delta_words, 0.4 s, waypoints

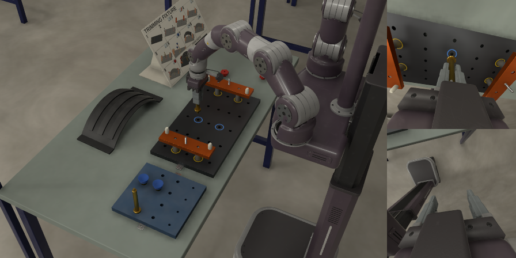R 584 1019 1582, 0 100 1, 46 -1 89, 74. L 18 1185 1408, 0 100 -1, 45 1 89, 16. Base. Camera 1320, 0 69 72, 100 0 0

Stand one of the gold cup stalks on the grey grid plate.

R near 1 tipaway 0 L down 27 tipaway 1 close 16 B500499500
